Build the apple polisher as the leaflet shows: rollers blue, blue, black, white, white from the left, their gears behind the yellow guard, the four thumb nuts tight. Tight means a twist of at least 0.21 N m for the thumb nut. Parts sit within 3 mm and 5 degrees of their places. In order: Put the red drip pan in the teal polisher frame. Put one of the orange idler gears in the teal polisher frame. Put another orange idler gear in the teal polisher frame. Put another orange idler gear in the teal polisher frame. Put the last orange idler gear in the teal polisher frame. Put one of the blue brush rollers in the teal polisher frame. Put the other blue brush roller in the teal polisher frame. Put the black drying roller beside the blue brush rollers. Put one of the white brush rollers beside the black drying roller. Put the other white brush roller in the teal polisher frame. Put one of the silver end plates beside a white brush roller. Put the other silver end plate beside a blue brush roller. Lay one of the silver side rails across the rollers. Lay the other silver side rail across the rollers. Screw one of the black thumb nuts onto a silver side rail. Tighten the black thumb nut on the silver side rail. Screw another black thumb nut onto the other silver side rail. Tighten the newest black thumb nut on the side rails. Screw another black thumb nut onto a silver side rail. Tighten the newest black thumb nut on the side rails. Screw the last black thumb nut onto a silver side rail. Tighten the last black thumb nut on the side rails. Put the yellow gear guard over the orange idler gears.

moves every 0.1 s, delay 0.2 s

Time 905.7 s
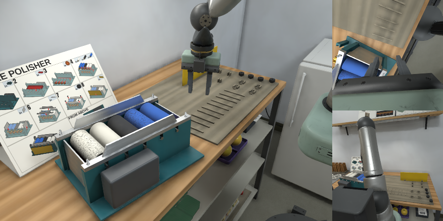C531 R532604454500600500598500482044e602487450

R538507539500481500500
R537507539500481500500
R536507538500481499500
R536507538501480499500
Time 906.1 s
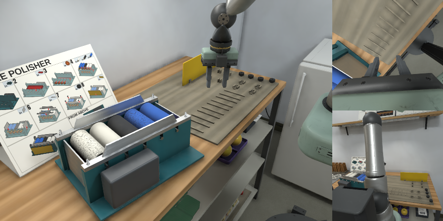C531 R549607471500600500599500511044e611484457

R536507538501480500500
R536507538500481500500
R537507539500481500500
R538507539500481500500
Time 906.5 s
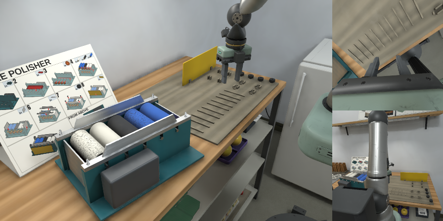C531 R565610488500600500592500540044e618482463

R538507540500481499500
R538507540500481499500e517503521
R538507541501481500500
R539508540501482500500
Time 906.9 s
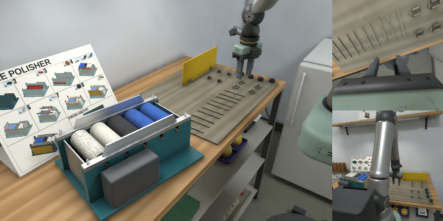C531 R581613506500600500577500564044e625483471

R538509539500483500500
R538509540500483500500
R538509541500484500500
R538509540501485499500
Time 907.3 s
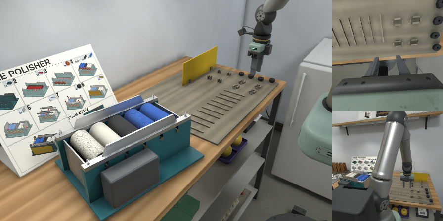C531 R598617524499600500557501582044e633486481

R538510540501487499500
R538511539500488500500
R538513539500489500500
R536516538501490500500
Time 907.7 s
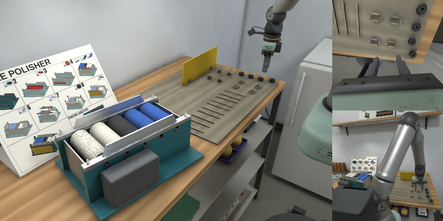C531 R615621541500600499538501592044e641491492

R531518533501492500500
R521521522500495500500e514519521
R510521511e507516517
R503513504e501508509
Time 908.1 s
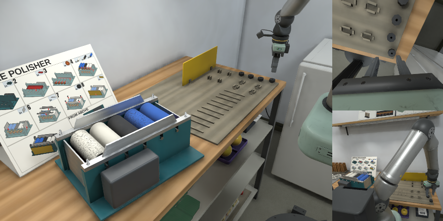C531 R628629555499600499527501596044e650500503

R501504501501500499500e499502502
Re499500500
hold
hold
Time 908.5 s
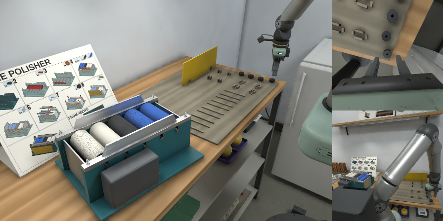C531 R629633556500600500526500596044e650502505

R499502500500504500500
R499504500500509500500
R499506500500513500500
R500506500500516500500
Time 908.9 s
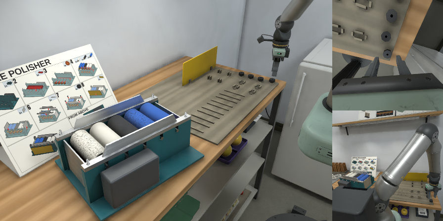C531 R628634556500600500533500595044e649502506

R500507500500518500500
R499507500500518500500
R499506500500516500500
R500507500500514500500
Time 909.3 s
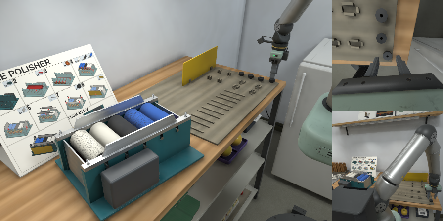C531 R628637556500600500556500583044e646504507

R500513499500509500500
R500517499500504500500
R500511500
R500504500
